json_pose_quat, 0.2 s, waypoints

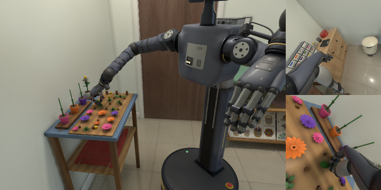R 499 -467 40, -15 -20 -97, 92 -39 -6, 4, tips 15 39 124, 24 57 125, 6 57 125, -10 40 59, -21 40 53. L 423 440 360, 0 0 -100, -100 0 0, 96, tips 15 12 123, 21 -106 124, 4 -106 125, -13 -107 122, -28 -104 102. Base. Camera 803 624 588, -46 -78 -43, -85 53 -5
{"right": {"position": [0.499, -0.467, 0.040], "rotation": [0.041, 0.825, 0.551, -0.120], "gripper": 0.004, "thumb": [0.015, 0.039, 0.124], "index": [0.024, 0.057, 0.125], "middle": [0.006, 0.057, 0.125], "ring": [-0.010, 0.040, 0.059], "little": [-0.021, 0.040, 0.053]}, "left": {"position": [0.423, 0.440, 0.360], "rotation": [0.000, 0.707, -0.707, 0.000], "gripper": 0.096, "thumb": [0.015, 0.012, 0.123], "index": [0.021, -0.106, 0.124], "middle": [0.004, -0.106, 0.125], "ring": [-0.013, -0.107, 0.122], "little": [-0.028, -0.104, 0.102]}, "base": [0.000, 0.000, 0.000]}

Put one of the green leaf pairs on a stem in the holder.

{"right": {"position": [0.507, -0.464, 0.064], "rotation": [0.044, 0.830, 0.543, -0.119], "gripper": 0.000, "thumb": [0.015, 0.047, 0.121], "index": [0.023, 0.052, 0.124], "middle": [0.006, 0.053, 0.123], "ring": [-0.010, 0.041, 0.057], "little": [-0.021, 0.040, 0.052]}, "left": {"position": [0.423, 0.441, 0.360]}}
